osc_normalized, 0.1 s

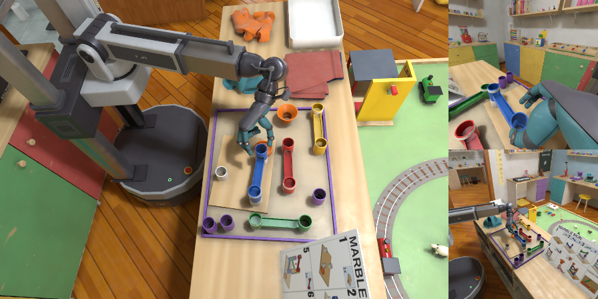R 592 -391 879, 21 -54 -82, -93 -38 1, 50, tips 15 15 122, 24 80 123, 7 80 123, -9 31 78, -18 32 70. Base. Camera 607 -832 1662, -13 48 -87, 99 3 -14

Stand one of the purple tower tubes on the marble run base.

[-0.074, -0.086, 0.034, -0.021, -0.020, 0.036, -0.09, 0.000, 0.000, 0.000, 0.000, 0.000, 0.000, 0.000, 0.000, 0.000, 0.000, 0.000, 0.000, 0.000, 0.000, 0.000, 0.000, 0.000, 0.000]
